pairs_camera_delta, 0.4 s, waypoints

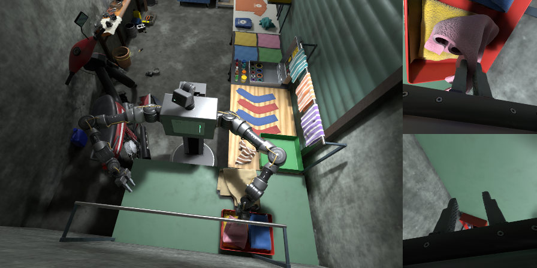R -458 351 1246, 37 80 47, 5 -52 85, 43. L 241 562 1209, -16 86 49, 6 50 -86, 11. Base. Camera 2278, 2 -48 -88

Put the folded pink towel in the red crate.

R: position x=+0 y=+0 z=+0 | L: position x=+3 y=-16 z=+45 rotation rx=-3.4 ry=+0.8 rz=+1.1 grip=-5 | base forward=+0 left=+0 turn_left=+0.0
